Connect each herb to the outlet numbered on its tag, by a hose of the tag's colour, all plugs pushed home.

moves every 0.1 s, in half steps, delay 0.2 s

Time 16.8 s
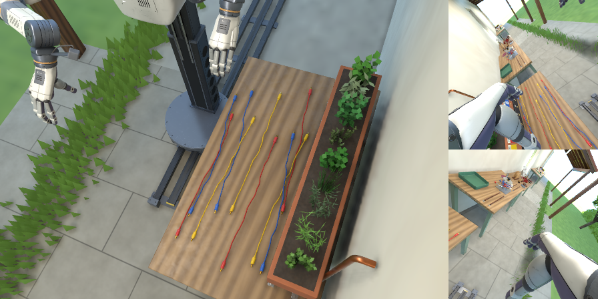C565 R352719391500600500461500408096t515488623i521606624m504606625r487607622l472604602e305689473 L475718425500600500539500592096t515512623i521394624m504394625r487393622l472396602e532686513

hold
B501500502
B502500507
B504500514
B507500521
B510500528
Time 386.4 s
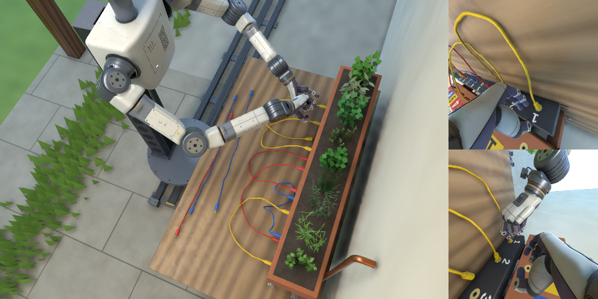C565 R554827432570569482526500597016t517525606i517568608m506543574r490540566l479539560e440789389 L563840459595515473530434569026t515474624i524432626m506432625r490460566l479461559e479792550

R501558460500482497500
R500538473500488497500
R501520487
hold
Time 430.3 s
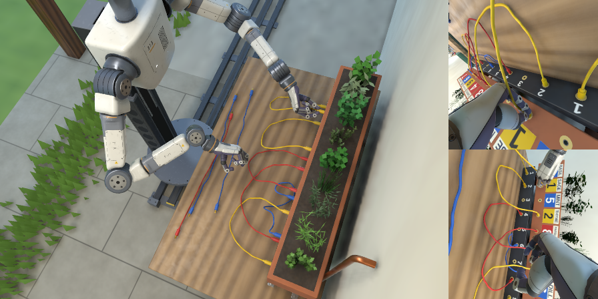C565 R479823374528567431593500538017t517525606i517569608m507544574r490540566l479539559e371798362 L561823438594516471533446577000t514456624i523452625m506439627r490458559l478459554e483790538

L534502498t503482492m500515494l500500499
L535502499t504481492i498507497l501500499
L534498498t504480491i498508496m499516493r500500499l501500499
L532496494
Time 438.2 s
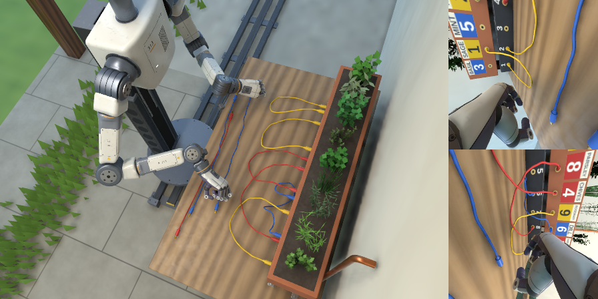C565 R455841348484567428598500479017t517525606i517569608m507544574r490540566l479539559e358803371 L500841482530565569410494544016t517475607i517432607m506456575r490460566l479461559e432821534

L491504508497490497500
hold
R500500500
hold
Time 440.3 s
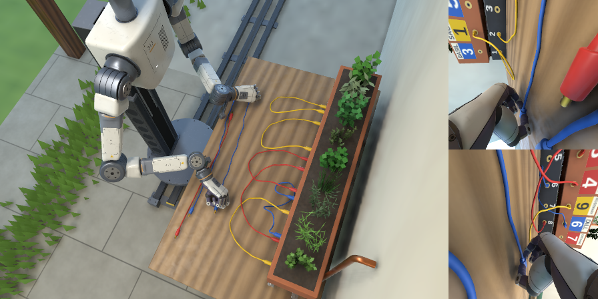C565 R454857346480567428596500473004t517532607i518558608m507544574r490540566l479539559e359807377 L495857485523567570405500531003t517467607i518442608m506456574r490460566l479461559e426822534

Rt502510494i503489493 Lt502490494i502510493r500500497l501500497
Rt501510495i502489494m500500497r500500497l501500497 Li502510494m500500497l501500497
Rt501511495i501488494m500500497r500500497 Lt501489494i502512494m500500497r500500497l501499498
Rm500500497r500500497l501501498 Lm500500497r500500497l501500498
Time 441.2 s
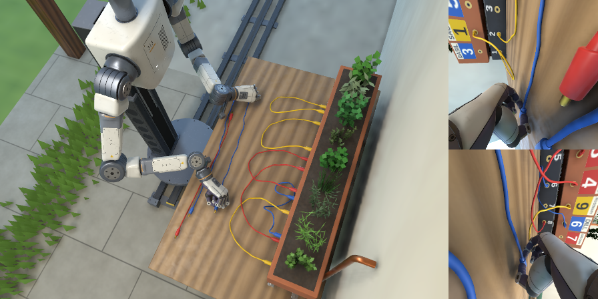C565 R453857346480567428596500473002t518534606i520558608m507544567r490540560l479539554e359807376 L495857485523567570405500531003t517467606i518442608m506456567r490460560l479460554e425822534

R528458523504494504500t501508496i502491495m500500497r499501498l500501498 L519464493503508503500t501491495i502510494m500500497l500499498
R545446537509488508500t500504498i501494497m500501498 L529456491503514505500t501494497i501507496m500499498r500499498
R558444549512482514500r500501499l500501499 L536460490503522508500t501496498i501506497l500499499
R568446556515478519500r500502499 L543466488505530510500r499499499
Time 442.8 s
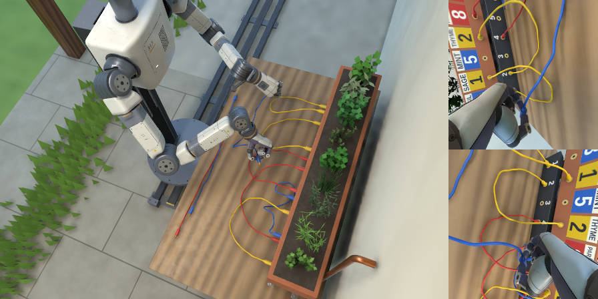C565 R501827386490576435586539533003t518533607i519558608m507545563r490543556l478541551e415805381 L526835475557565550450480584003t518467607i519442608m506455563r490457556l478458551e453813544

R576480568501464490500t501511494i502488493 L547480486497536500500t502488494i500512493
R579480568502466486500 L549482485496536499500
R577482569505468483500 L547482486493534499500
R577482567506468481500 L547482486492534500500
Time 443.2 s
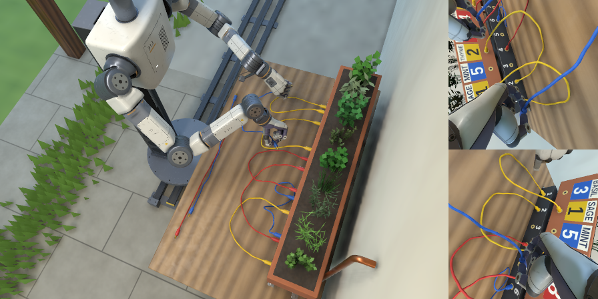C565 R520822402512576436574537557002t518534606i522557609m507545563r490543556l478541551e429799388 L537830471569566531476480595002t517466606i523443608m506455563r490457556l478458551e464805550

R571490561507468480500 L547482486492536500500
R562506550507470480500 L547482486490534499500
R543540530509472478500 L547480486489534501500
R525576511510472477500t504509496i497488492 L547482483487534502500t503491496
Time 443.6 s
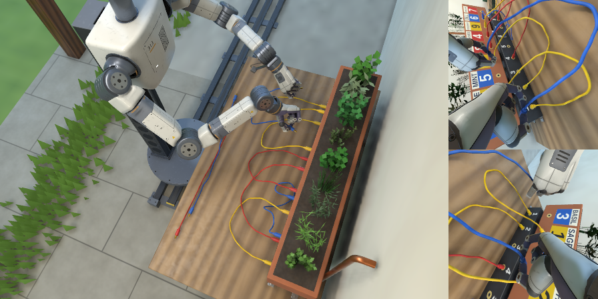C565 R537819416535575444563526573001t516535605i524557608m507545563r490543556l478541551e435797393 L548827467574566509501485599001t517465606i524443608m506455563r490457556l478458551e472797555

R511600497513472477500 L549484485489534503500t504490495
R508606494514472478500 L549490485489534503500t504491496
R512600492513474479500 L549498485489530503500t504490495i497512492
R516588491510480482500t500511494i502489493 L546510482489524503500t503491496i496511493
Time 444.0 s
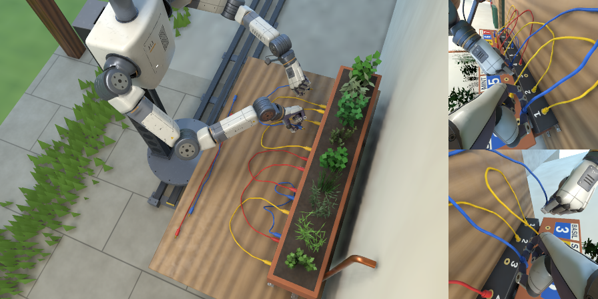C565 R543834419557571459550511586003t519534607i518557608m507545563r490543556l478541551e429801391 L558823463573567486524493597001t517466606i524443608m506455563r490457556l478458551e481787555

R519560488508488488500 L537512482492516503500t503494497i498508495m500500499
R519530488 L525510487496508502500t500494497i501505498
R512508492 L512504492
Rt499507496i502492495
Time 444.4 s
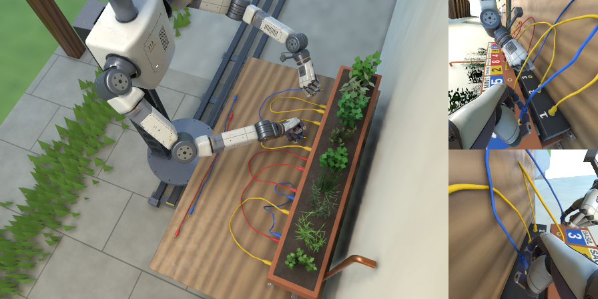C565 R547849418568567470540501592003t520533607i518557608m507545563r490543556l478541551e429800390 L566825459569567472538500593003t520467607i518443608m506455563r490457556l478458551e484786549

Rt499504498i501495497m500500499
hold
Ri501494497
R503502500 L501502499
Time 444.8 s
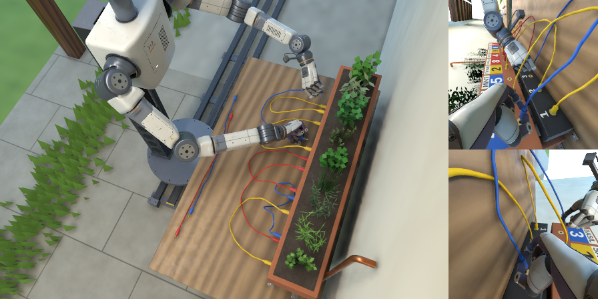C565 R549850418568567471539500592003t519533607i518557608m507545562r490543556l478541551e431799390 L567825458568567471539500592003t520467607i518443608m506455562r490457556l478458551e485786546

R514502494503498508500 L512500492503502505500
R526500489507496517500 L523498486505504512500
R530500487507496517500t499505497m500500501 L527498484505504512500t499493497i501506497m500500501
R525502490505496512500 L522500487503504508500t499494497
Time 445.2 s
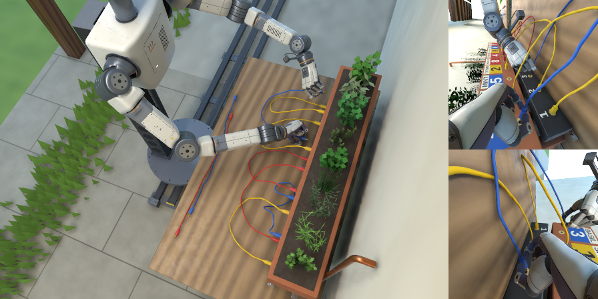C565 R549850417567569472539500592003t519533607i518557608m507545562r490543556l478541551e432798390 L568825458567568471539500592003t520467607i518443608m506455562r490457556l478458551e486786545

R515500495 L514498494
L507496498
R504496498i501493496 L504498498
R505500497i501494497 L504500498
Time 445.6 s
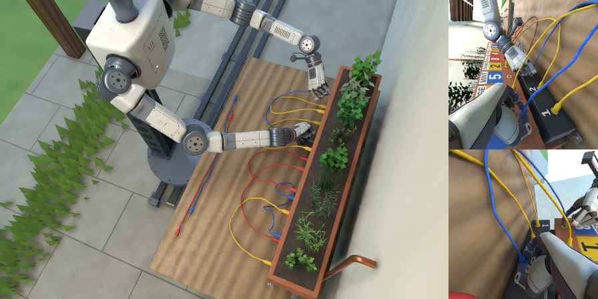C565 R554851415561576476536500593003t519533607i518557608m507545563r490543556l478541551e440792394 L573825455562573471542500591003t518467607i518443608m506455563r490457556l478458551e489782537

hold
R503500497t499506497i502493496 Lt500493496i501507496
Rt499507497i502491495 Lt500491496i502508496
Rt499508496i502490494 Lt500490495i502509495
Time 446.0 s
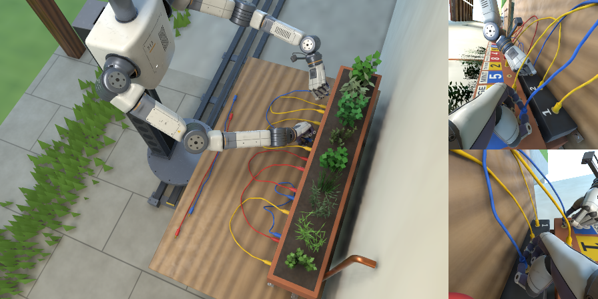C565 R555851415561575476536500593003t519533607i518557608m507545563r490543556l478541551e441791395 L573825455562573471542500591003t519467607i518443608m506455563r490457556l478458551e490782536

Rt499509496i501489494 Lt500489495i502510494
Rt499511495i501488493 Lt500490495
hold
Rt500511494 Lt501487494i503512493
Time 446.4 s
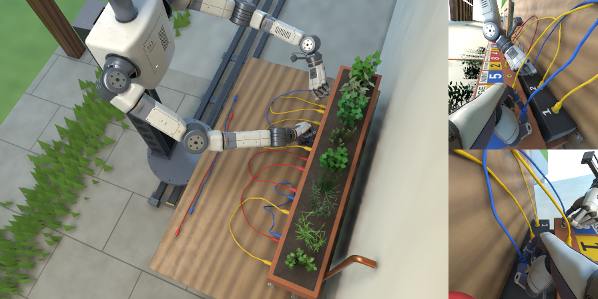C565 R555850415561575476536500593003t519533607i519557608m507545563r490543556l478541551e441791394 L573825455562573471542500591003t518467607i519443608m506455563r490457556l478458551e490782536

R504500496 L504500498
R505500494 L505500497t500489494i499511493
L503502494501500501500t501488494
R505500494 Lt502488494i497511493
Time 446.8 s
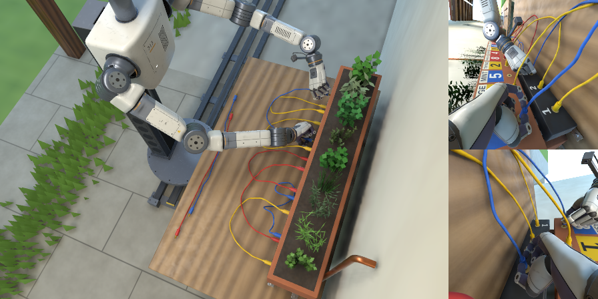C565 R555851415561575476536500593003t519533607i518557608m507545563r490543556l478541551e441791395 L574825456562573471541500591002t518467606i527445608m506455563r490457556l478458551e490781536

Li503512493
hold
hold
hold
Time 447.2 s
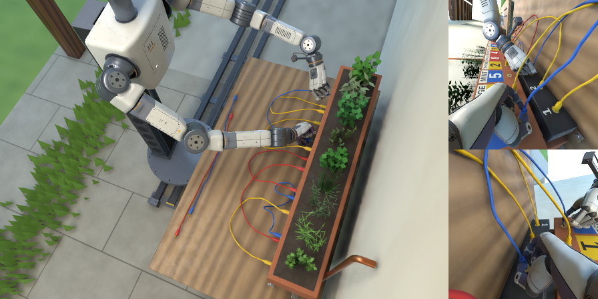C565 R555850415561575476536500593003t519533606i519557608m507545563r490543556l478541551e442791395 L574825455562573472541500591003t519467607i521443608m506455563r490457556l478458551e490781535

hold
hold
Rt499518489i504482487m500500501r500500501 Lt501481489i498517488r500500501
Rt501526482i506475479 Lt503472481i500524480
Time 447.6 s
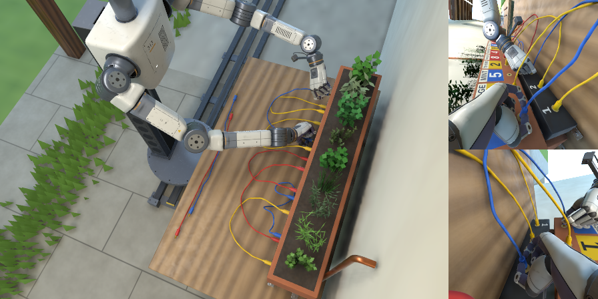C565 R555850415561575476536500593003t520533606i519557608m507545563r490543556l478541551e442791395 L574825455562573472541500591002t519467606i524444608m506455563r490457556l478458551e490781535

Rt501527481 Li502525479
R504500496t501528481i506474478m500500499r500500499 Lt505471479i505526477r500500499
R505500494500500497500 L508498497
R509498492498500496500i506473478 L513498498i506526478
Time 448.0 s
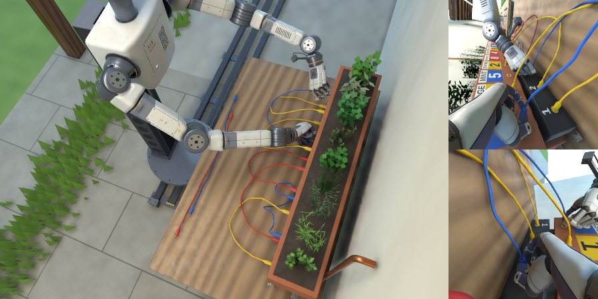C565 R555851415561575476536500593003t520534606i519558608m507545564r490543557l478541551e442791395 L574825455562573472541500591002t518466607i519443609m506455563r490457557l478458551e490781535

R511498491498500496500 L517496499
R514498491498502496500 L517496499
Lt500474480
L513498504
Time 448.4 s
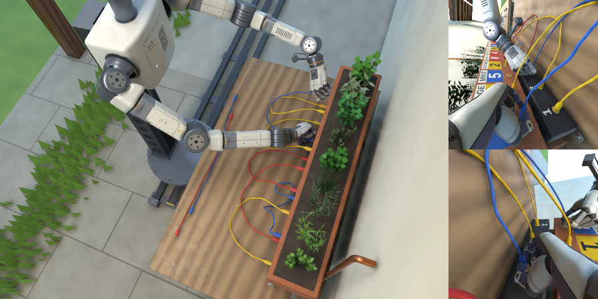C565 R556850415563574476535500594002t520535607i519558608m507545563r490543556l478541551e442791396 L574825454561574472542500591000t523464606i519442608m506455563r490457556l478458551e491781533

hold
hold
R505500494 L509500502
R504500496t500521486i505478484 L507500501t499480487i505523484
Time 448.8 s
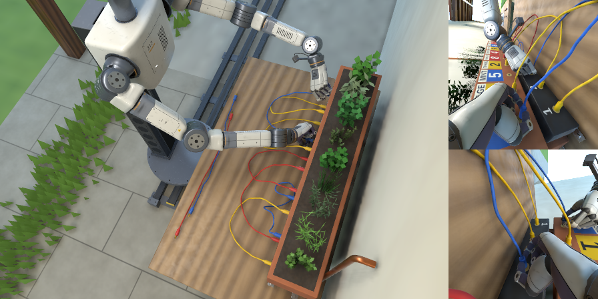C565 R556851415563574476536500593002t520534607i519558608m507545563r490543556l478541551e442791396 L575825454561574471542500591000t523464606i519442608m506455563r490457556l478458551e491781532

R503502497t499508496i501491496 L504502501t499493496i501509496
R501502499t500499500i500501500 Lt500501500i500499500
Rt500497500i500503500 L504500501t500503500i500497500
Rt501494502i500505500 Lt501504500i500495500
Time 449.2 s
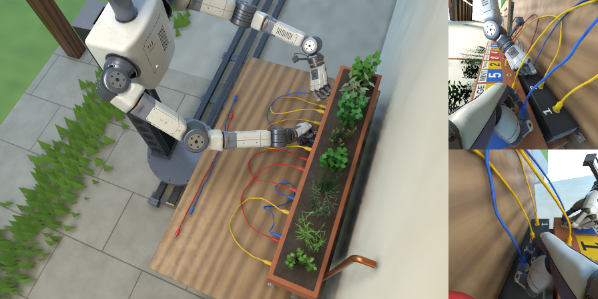C565 R556851415563573475536500593002t519534607i518558608m507545563r490543556l478541551e442791396 L574825454562573471542500591001t522465606i518442608m506455563r490457556l478458551e490781533

R501500499t498489501i499511499m500499505r500498504l500500503 Lt497511500i499489500m500501505r500500503l501502502
R496496502t498493500m500499506r500499504l500499503 L496498502t495510500i499491499m500502507r500501504l501503503
R481482507t498497498i499505499m500500507r500498507l501498506 L482482508t495505500i499495499m500502507r500502507l500501504
R467468513t499501499m500500506l500499503 L468468514m500500506r500501504l500501503
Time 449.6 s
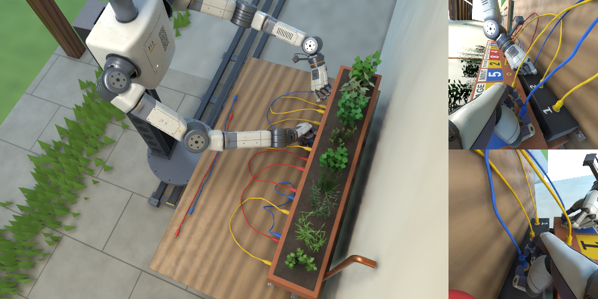C565 R557850414563573475536500593015t519525608i518566608m507544565r490542558l478541552e442791395 L575826454562573472541500591013t521473607i518433608m506456566r490458558l479460552e491781533

R463460515m500500505r500500503l500500503 L463462515m500499504r500499503
R467464513r500500502l500500502 L467464513m500499503r500500502l500500502
R482480508r500500502 L479480508t500499500l500500502
R495494503 Lr500500502
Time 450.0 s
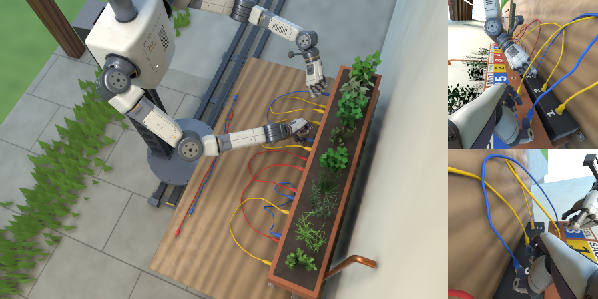C565 R550844417563573475536500593017t517525607i517569607m507544573r490541563l478540557e436794388 L569819457562573472541500591017t517475607i517431607m506457573r490458563l478461556e489781541

R500502500500500500500r500500502l501500501 Lr500500502l501500502
Rr500500501 Lr500501501
R500500500m499500501 Lr500501501l501500502
Rl500499501 L500498500l500500501
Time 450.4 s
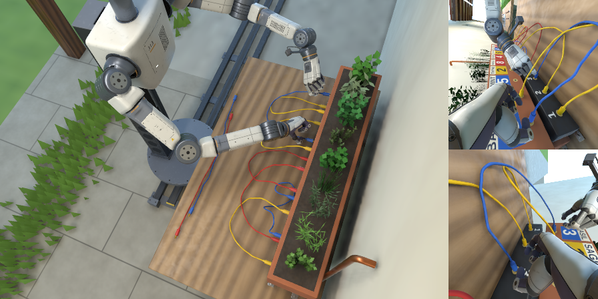C565 R549843417563573475536500593016t517525607i517569607m507544574r490540566l479540559e433795386 L567818457562573472541500591016t518475607i517431607m506456574r490459565l479461558e488781545

R501498501 L501496501
hold
hold
hold
